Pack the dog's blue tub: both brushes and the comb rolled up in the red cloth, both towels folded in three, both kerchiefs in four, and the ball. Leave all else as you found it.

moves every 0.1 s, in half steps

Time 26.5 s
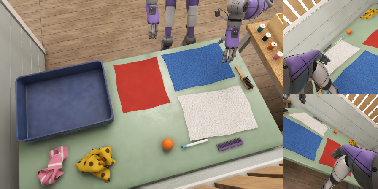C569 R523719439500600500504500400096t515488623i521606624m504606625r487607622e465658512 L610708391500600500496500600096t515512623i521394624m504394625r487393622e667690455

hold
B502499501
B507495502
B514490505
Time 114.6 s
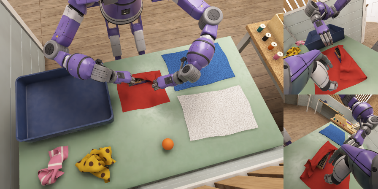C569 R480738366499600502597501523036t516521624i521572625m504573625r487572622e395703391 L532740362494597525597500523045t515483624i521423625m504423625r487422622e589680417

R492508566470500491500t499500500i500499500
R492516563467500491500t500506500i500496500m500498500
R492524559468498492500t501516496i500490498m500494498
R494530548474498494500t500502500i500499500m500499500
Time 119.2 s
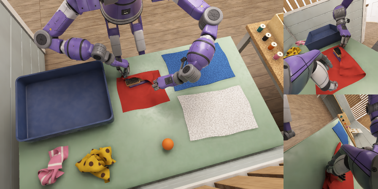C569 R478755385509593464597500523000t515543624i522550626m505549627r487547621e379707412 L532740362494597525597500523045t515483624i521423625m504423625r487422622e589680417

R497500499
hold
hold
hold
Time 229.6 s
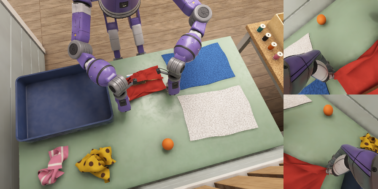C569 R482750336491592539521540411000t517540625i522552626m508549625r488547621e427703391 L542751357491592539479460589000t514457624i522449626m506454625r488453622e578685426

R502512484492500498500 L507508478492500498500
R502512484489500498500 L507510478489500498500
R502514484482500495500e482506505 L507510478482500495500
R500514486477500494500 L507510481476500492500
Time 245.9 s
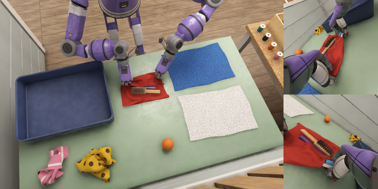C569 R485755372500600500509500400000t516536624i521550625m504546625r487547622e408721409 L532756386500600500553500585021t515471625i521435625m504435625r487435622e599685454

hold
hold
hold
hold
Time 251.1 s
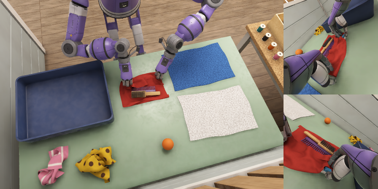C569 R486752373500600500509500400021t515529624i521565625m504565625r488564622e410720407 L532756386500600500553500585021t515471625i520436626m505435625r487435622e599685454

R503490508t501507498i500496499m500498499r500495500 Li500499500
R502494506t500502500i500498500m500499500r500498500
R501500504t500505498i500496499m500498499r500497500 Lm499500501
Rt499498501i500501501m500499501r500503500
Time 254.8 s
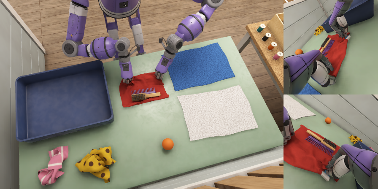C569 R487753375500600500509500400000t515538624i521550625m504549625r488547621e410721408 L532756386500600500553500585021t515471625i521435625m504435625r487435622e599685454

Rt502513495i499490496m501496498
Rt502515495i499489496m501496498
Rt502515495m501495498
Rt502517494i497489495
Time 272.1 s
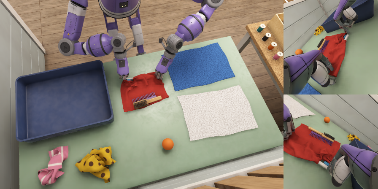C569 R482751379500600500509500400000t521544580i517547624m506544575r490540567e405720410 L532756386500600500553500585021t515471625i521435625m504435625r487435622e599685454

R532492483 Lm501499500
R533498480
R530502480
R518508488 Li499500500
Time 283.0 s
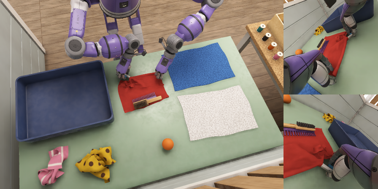C569 R480756383500600500443500418016t516533623i521564626m504564625r488558622e425691386 L532756386500600500553500585021t515471625i520435626m504435625r487435622e599685454

hold
hold
hold
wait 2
R497496502506498508500e513482494
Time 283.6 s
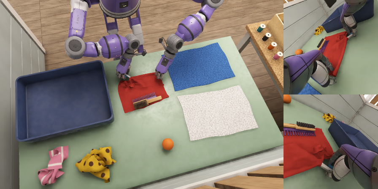C569 R480756384499600501443500418016t516533623i521564626m504564625r488558622e425691386 L532756386500600500553500585021t515471625i521435625m504435625r487435622e599685454

R493492504511494517500e524464489
R494490506513492520500e528460488
R492490506515490522500e529460490 Lm500500501
R491488504513490523500e528458491
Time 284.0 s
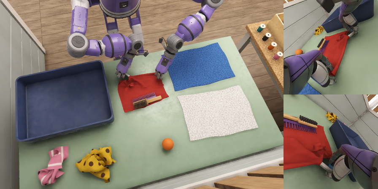C569 R478754385486599508448500415015t516533623i521564626m504564625r488558622e430683384 L532756386500600500553500585021t515471625i521435625m504435625r487435622e599685454

R489486502512490521500e529456493
R490486500511488519500e527454494
R490486500511486519500e527456497
R491484497508486519500e525452498
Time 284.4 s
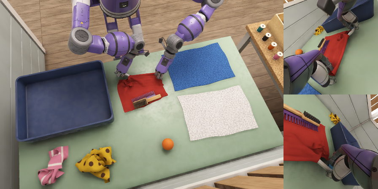C569 R475750385469594514457500410015t516533623i521564626m504564625r488558622e436673383 L532756386500600500553500585021t515471625i521435626m504435626r487435622e599685454

R489484495507486517500e524456500
R489484495507484517500t501522491i499482493e517468500
R488486496506484515500e507478500 Li499500500m500499500
R487486495506484515500e503484501
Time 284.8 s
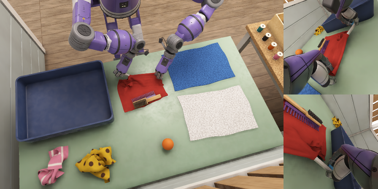C569 R472747384456589514468499405015t515533623i521563625m504563625r488558622e440666383 L532756386500600500553500585021t515471625i521435625m504435625r487435622e599686454

R488484493505484514500
R489484495503484512500
R491486497504486509500
R493492497502492506500
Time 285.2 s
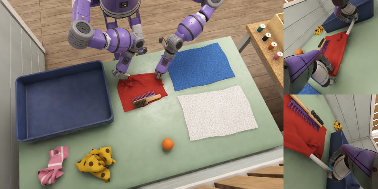C569 R470743383448585511478500402015t515533623i521563625m504563625r488558622e440663383 L532756386500600500553500585021t515471625i520435625m504435625r487435622e599685454

Li501500500
hold
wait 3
R493492497502496506500
R486486497502492511500
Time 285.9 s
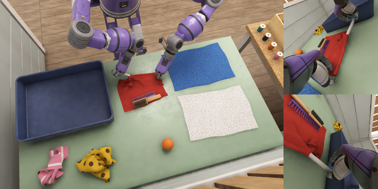C569 R469743383446584511480500402015t515533623i521563625m504563625r488558622e440662383 L532756386500600500553500585021t515471625i521435625m504435625r487435622e599685454

R484484498502490511500
R484482498502492511500
R484482498501494509500e502476503
R483484500501494509500e502470503
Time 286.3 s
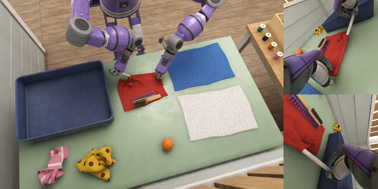C569 R465739383440579508486500401015t515533623i521563625m504563625r488558622e439658383 L532756386500600500553500585021t515471625i521435625m504435625r487435622e599685454

R483484497501494509500e503470505
R483482497500494507500e498474504
R483482500501496504500e491476504 Li499500500
R483484500501498504500e487484502
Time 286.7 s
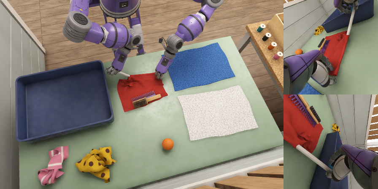C569 R461735382436576506490500400015t515533623i521563625m504563625r488558622e438652384 L532756386500600500553500585021t515471625i521435625m504435625r487435622e599685454

R482482498501498504500e485484503
R482484498501498504500e482482502
R483482500e486484505
R483482500499498503500 Li500501500
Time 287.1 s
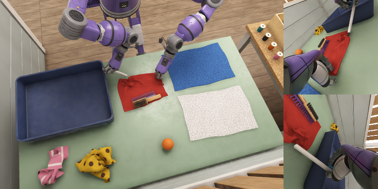C569 R457731382433574506491500400015t515533623i521563625m504563625r488558622e435649385 L532756386500600500553500585021t515471625i520435625m504435625r487435622e599686454

R483482500
R483482500501500502500t503523492m501490496
R484482498501500502500 Li501500500
R484484498
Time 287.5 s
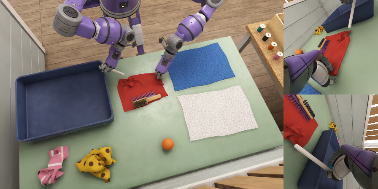C569 R454727382433574505492500400016t516532624i521563625m504563625r488558622e431646386 L532756386500600500553500585021t515471625i521436625m504435625r487435622e599686454

R490490500 Lm501500500
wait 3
Lm499500501
hold
Lm499500500
Li500499501
Lt500501500m500498500r500499500
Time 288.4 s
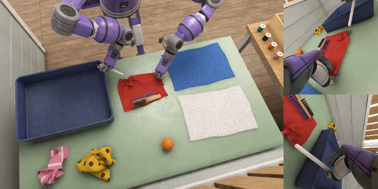C569 R452726382432574505492500400016t516532624i521563625m505563625r488558622e429645386 L532756386500600500553500585020t515471625i521436625m504436625r487435622e599686454

R514498488499494491500 L501500502t500507500i499492501m500492501r500493500
R535498476500490478500 L501496502t500506500i499490500m500491500
R545500470500486471500 L502490499i500490500m500492500
R549502465499486467500 L502484499i500497499m500498500
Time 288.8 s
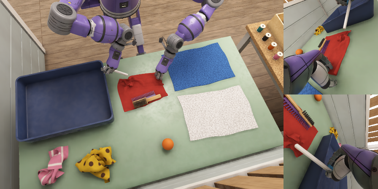C569 R459726377443582501499500400016t516532624i521563625m505563625r488558622e426644387 L533755386500600500552500585035t515477625i521427626m504427625r487429622e599685454

R549504462500486468500e471500503 L500480500i500502500m500501500
R552508460502486467500e472504502 L500478500i500503500m500503500
R551512458502486467500e474512501 L501478502
R552516455502484467500 L502478503
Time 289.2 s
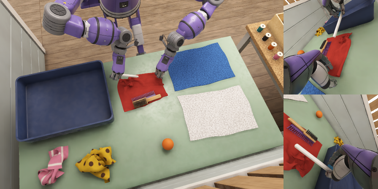C569 R471728369464593497509500400016t516532624i521563625m505563625r488558622e420645387 L533751386500600500552500585034t515477625i521429626m504429625r487428622e600683455

R551520454503484469500 L504474509500498500500
R550526452504484471500 L505472514501496502500
R548532453504484473500 L505470518501494502500
R547536451505484475500e496536493 L507468522500492500500
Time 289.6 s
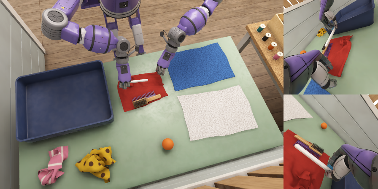C569 R483734358484599497521500402015t516532624i521563625m505563625r488558622e417652386 L534745389500600500550500587033t515477625i521429626m504429625r487428622e601680458

R544540454506484477500t501523491m500491496e498534494 L508468523500492500500
R542540455506486477500e503540493 L507470524500492500500
R530530465503490483500e504530495 L505478518
R512512485 L502490506500498500500
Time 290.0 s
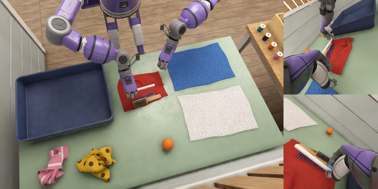C569 R492741349499600500531500405015t516532624i521563625m504563625r488558622e417659385 L535738393500600499545501589033t515477625i521429626m504429625r487428622e603678463

hold
hold
R499520503500494500500
R499538503500490500500 L500500500
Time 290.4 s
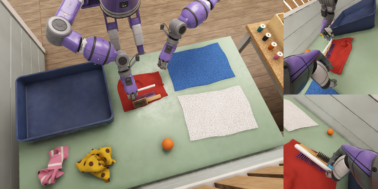C569 R492743349500600500533500406015t516532624i521563625m504563625r488558622e417660385 L535738393500600500545500589033t515477625i521429626m504429625r487428622e603677463

R498538501500492500500
R500532500
R500526500500498500500
R500522500
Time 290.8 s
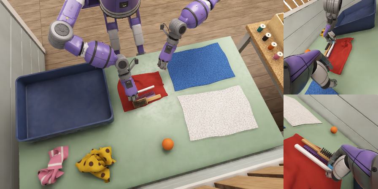C569 R492750349500600500537500407015t516532624i521563625m504563625r488558622e417665384 L535738393500600500545500589033t515477625i521429626m504429625r487428622e603677463

R502522499498500504500
R503520498
R502512499498500504500e515500497
Re511494498
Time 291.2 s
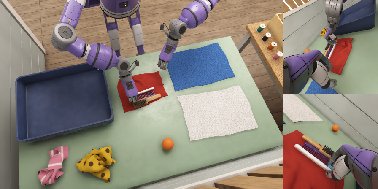C569 R492755349497600498537500407015t516532624i521563625m504563625r488558622e420667384 L535738393500600500545500589033t515477625i521429626m504429625r487428622e603677463

hold
hold
hold
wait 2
Rt500514496i500489497m500495498
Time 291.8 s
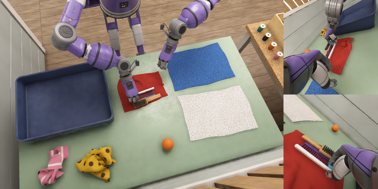C569 R492754349497600498537499407015t516532624i521563625m504563625r488558622e420667384 L535738393500600500545500589033t515477625i521429626m504429625r487428622e603678463

R499502503t500502500i500498500m500499500
Rt500499500i500501500m500501500r500501500
R499500503t500499500i500502500m500501500r500502500
R498500504t500499500i500502500m500502500r500503500
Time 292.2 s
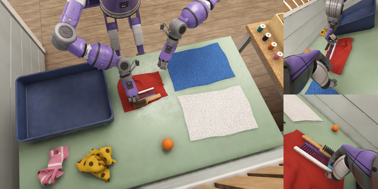C569 R492754349497600498537499407020t516530624i521565626m504564625r488559622e420667384 L535738393500600500545500589033t515477625i521429626m504429625r487428622e603678463

Rt500498500i500502500m500503500r500503500
Rt500497500i500503500m500504500r500504500
hold
hold
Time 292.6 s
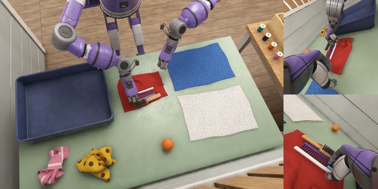C569 R492754350497600498537499407026t516527624i521568626m504568625r488563622e420667384 L535738393500600500545500589033t515477625i521429626m504429625r487428622e603678463

hold
hold
hold
hold
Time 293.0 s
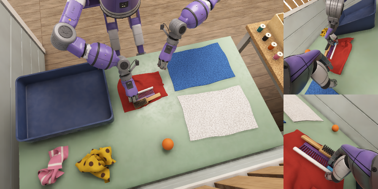C569 R492754350497600498537499407027t516527624i521568626m504568625r488564622e420667384 L535738393500600500545500589033t515477625i521429626m504429625r487428622e603678463

R499488503t500499500r500501500
R499476503
R498470501r500504500
R498470501t500499500r500505500
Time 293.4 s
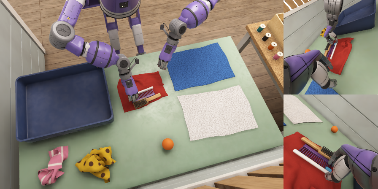C569 R491750350497600498537499407027t516526624i521568626m504569625r488565622e419665384 L535738393500600500545500589033t515477625i521429626m504429625r487428622e603678463

R496470508502502499500
R490468517502504499500i500501500
R479472526502510499500
R470476535501514497500e472484509
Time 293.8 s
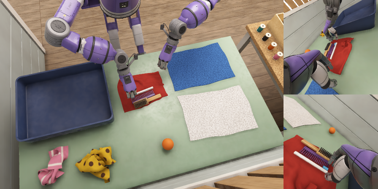C569 R489744353498600499533500406028t516525624i521569626m504569625r488569622e414661385 L535738393500600500545500589033t515477625i521429626m504429625r487428622e603678463

R466482540502516496500t499499500e471486510 Le499496498
R468484538502516496500
R481490522502510499500
R493500507
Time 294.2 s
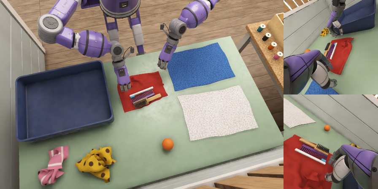C569 R483740361500600500523499403029t515525624i521569626m504569625r488569622e409659388 L535738394500600500545500589033t515477625i521429626m504429625r487428622e603677463

hold
R500500500500500500500
hold
hold
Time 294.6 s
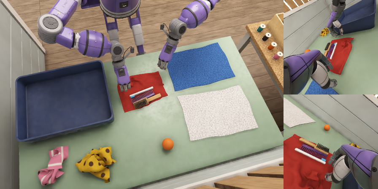C569 R483740361500600500523500403029t515525624i521569626m504569625r488569622e409659388 L535738393500600500545500589033t515477625i521429626m504429625r487428622e603677463

hold
hold
hold
hold
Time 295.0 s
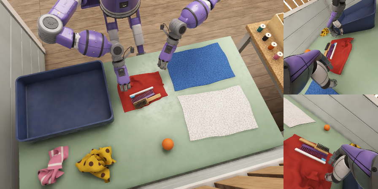C569 R483740361500600500523500403029t515525624i521569626m504569625r488569622e409659388 L535738393500600500545500589033t515477625i521429626m504429625r487428622e603677463

hold
hold
hold
hold
